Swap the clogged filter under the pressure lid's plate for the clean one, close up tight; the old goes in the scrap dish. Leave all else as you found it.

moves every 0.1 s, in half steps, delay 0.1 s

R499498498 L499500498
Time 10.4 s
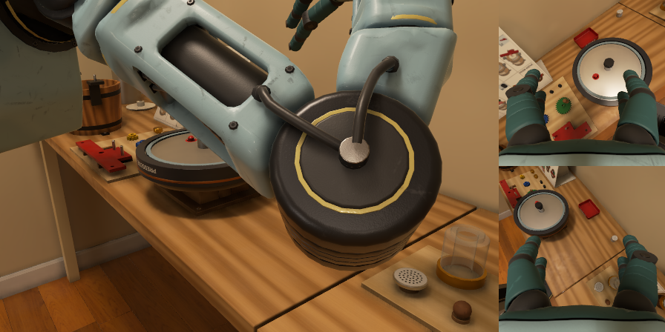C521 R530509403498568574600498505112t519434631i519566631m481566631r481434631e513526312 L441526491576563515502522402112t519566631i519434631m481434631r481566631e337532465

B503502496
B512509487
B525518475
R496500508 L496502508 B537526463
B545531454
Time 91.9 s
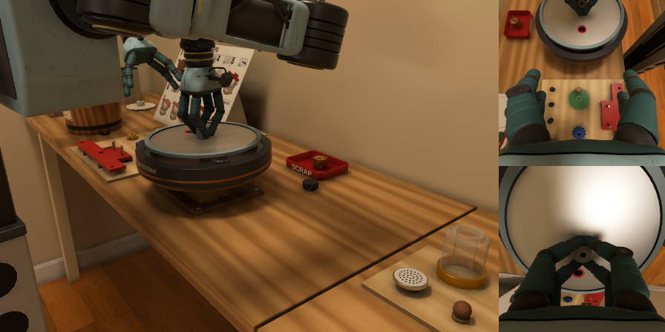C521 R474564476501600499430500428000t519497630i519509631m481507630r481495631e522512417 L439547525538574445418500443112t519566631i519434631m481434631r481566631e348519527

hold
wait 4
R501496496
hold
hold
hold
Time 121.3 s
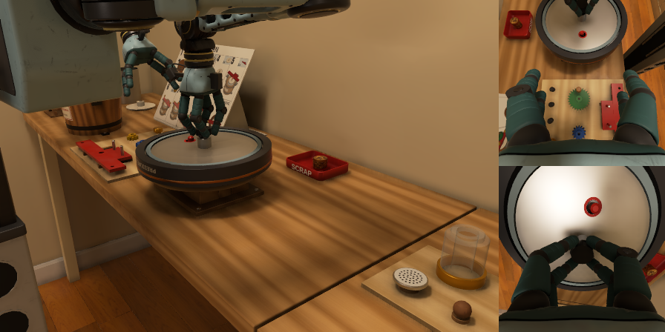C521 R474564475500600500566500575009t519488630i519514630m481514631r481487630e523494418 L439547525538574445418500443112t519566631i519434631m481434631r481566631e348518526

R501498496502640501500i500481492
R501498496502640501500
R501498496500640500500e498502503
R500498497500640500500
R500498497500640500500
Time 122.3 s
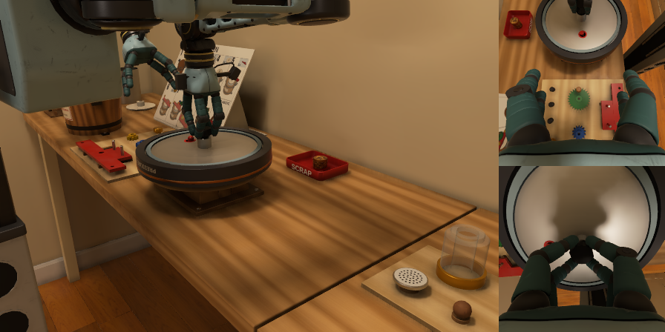C521 R474564475500600500540500409008t520488630i519513630m481513630r481487630e524496418 L439547525538574445418500443112t519566631i519434631m481434631r481566631e348518527

R500498497500640500500e498504503
R500498497500640500500
R501498496500640500500
R501498496500640500500
R501498496500640500500
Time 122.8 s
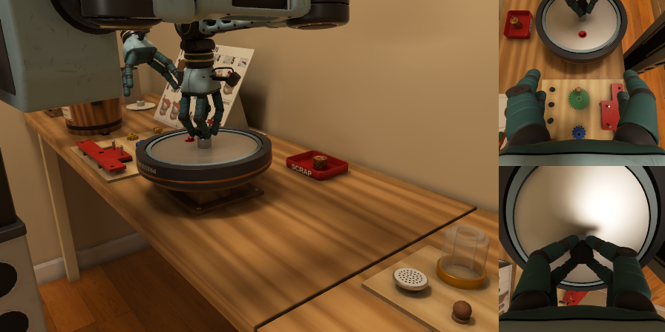C521 R474564475500600500445500417008t520488630i519513631m481513630r481487630e524498418 L439547525538574445418500443112t519566631i519434631m481434631r481566631e348517526

R501498496500640500500
R501498496500640500500e500504500
R501498496500640500500
R500498497500640500500
R500498497500634500500
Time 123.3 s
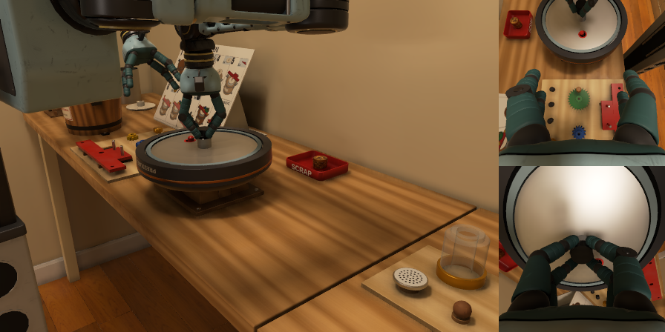C521 R474564475500600500400500501008t520489630i519513631m481513630r481487630e524500417 L439548525538574445418500443112t519566631i519434631m481434631r481566631e348518527

R501498496500596500500t498510496i501482492m501483493r501519492
R501498496500554500500
Ri501482492m501483493r501518492
Rt499509496i501483492m501484493r501516493
Rt499507498i501487495m501488495r501512495
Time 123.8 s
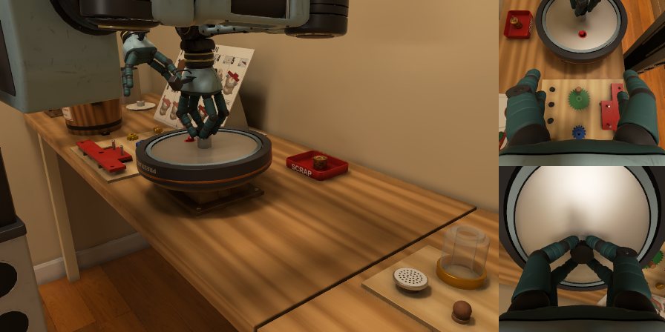C521 R474564475500600500414500552009t519488630i519513631m481514631r481487630e523501417 L439547525538574445418500443112t519566631i519434631m481434631r481566631e348518527

Ri501487495m501488495r501512495
R500498497500498500500t500504499i501493498m501494498r501506498
R500498497500494500500t500500499i500499500m500499500r500501500
R500498497500482500500t500498500i500502500m500502500r500498500
R500500497502464501500t500496499i500503499m500504499r500497499
R498500496502436501500t500491500i500508499m500508499r500492499
R498500496500404500500t499490500i500509499m500509500r500491500
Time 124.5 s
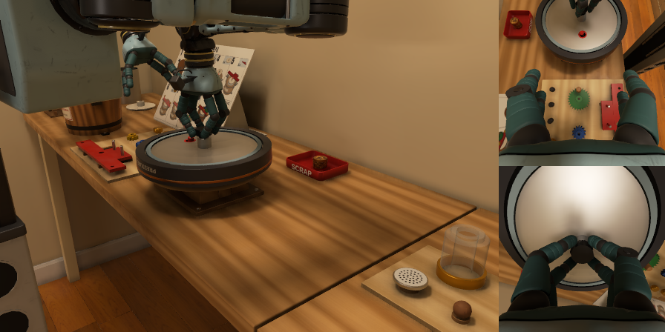C521 R474564475500600500409500541016t519485630i519517631m481517631r481484631e524501417 L439547524538574445418500443112t519566631i519434631m481434631r481566631e348518527

R500498497500380500500i500507500m500506500
R500498497500366500500t500498500i500502500m500502500r500497500
R500498497500360500500
R500500497501360498500m500499500r500501500
R500500497501360498500e502482501
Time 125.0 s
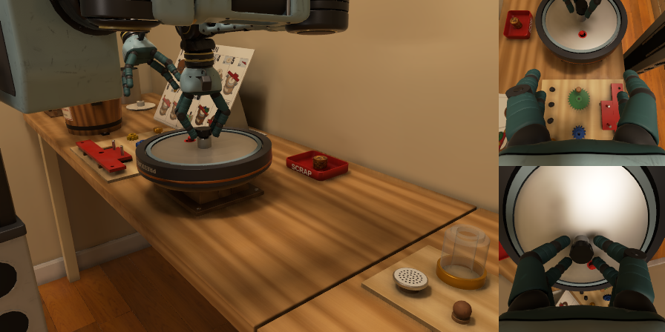C521 R474564475500600500410500456031t519477631i519524631m481524631r481476631e524499417 L439547524538574445418500443112t519566631i519434631m481434631r481566631e348518527

R500500497500360500500
R500498497500358500500
R500498497500358500500
R500498497500358500500
R501500496500360500500
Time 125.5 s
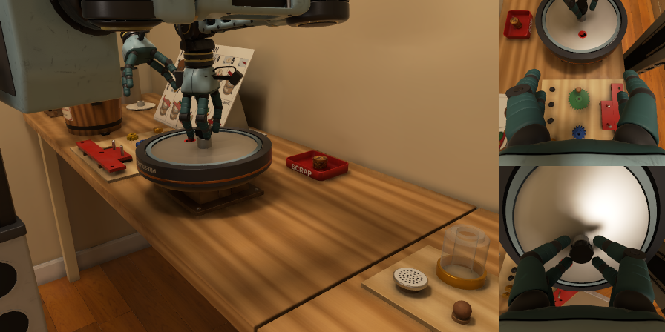C521 R474564475500600500489500401031t519477631i519523631m481523631r481477631e523497418 L439547524538574445418500443112t519566631i519434631m481434631r481566631e348518527

R500500497500360500500
R500500497500360500500
R500498497500360500500
R501498498502360501500
R501498498502358501500
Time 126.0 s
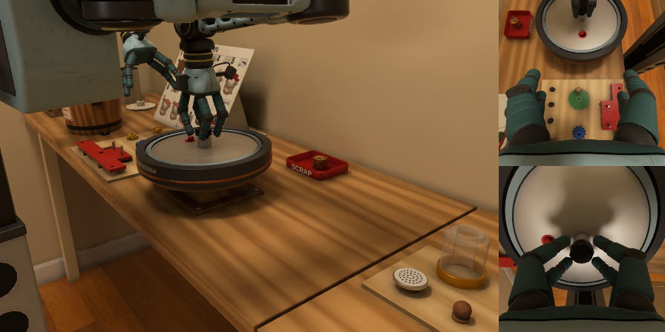C521 R474564475500600500571499430030t519477631i519523631m481523631r481477631e523496418 L439547524538574445418500443112t519566631i519434631m481434631r481566631e348518527

R500498497500358500500
R501498496500358500500
R500500497500360500500
R500500497500360500500e500490503
R500500497500360500500
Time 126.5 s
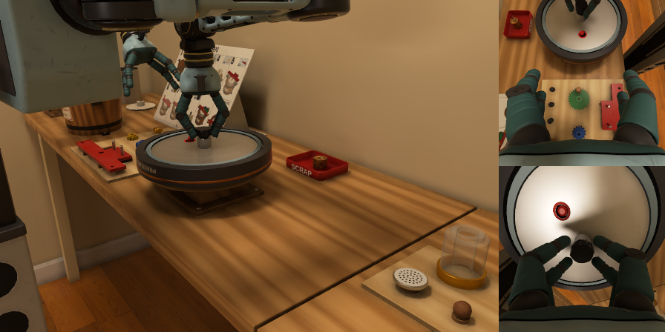C521 R474564475500600500597500523030t519477631i519523631m481523631r481477631e523495418 L439547524538574445418500443112t519566631i519434631m481434631r481566631e348518527

R500498497500360500500
R500498497500358500500
R500498497500358500500
R500500497500358500500
R500500497500360500500
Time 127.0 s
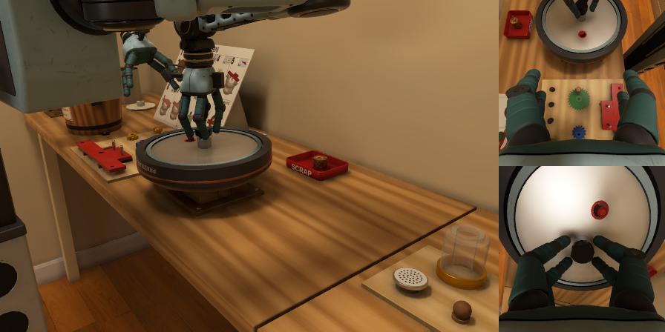C521 R474564475500600500532500595030t519477631i519523631m481523631r481477631e523493419 L439547524538574445418500443112t519566631i519434631m481434631r481566631e348518527

R500500497500360500500
R500500497500384500500
R500498497500426500500
hold
hold
